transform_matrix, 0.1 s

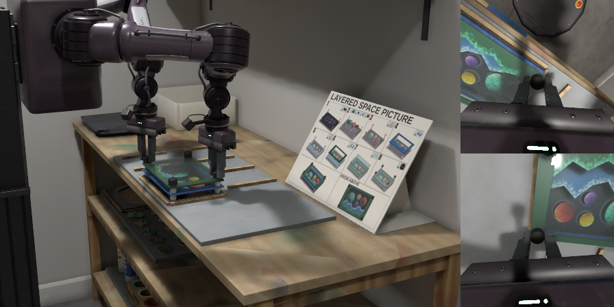R 428 -109 81, 0 0 -100, -21 98 0, 24. L 301 108 82, 0 0 -100, -51 86 0, 24. Base. Camera -224 -1583 609, 41 87 -28, 91 -42 0
right matrix: -0.979 -0.205 0.001 0.428 -0.205 0.979 -0.001 -0.109 -0.001 -0.001 -1.000 0.081; gripper: 0.024
left matrix: -0.859 -0.513 0.001 0.301 -0.513 0.859 0.002 0.108 -0.002 0.001 -1.000 0.082; gripper: 0.024
base: 0.000 0.000 0.000

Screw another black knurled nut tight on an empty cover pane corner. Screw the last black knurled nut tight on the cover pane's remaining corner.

right matrix: -0.996 -0.087 -0.001 0.428 -0.087 0.996 -0.001 -0.108 0.001 -0.001 -1.000 0.082; gripper: 0.039
left matrix: -0.917 -0.399 0.000 0.301 -0.399 0.917 0.001 0.107 0.000 0.001 -1.000 0.083; gripper: 0.039
base: 0.000 0.000 -0.001
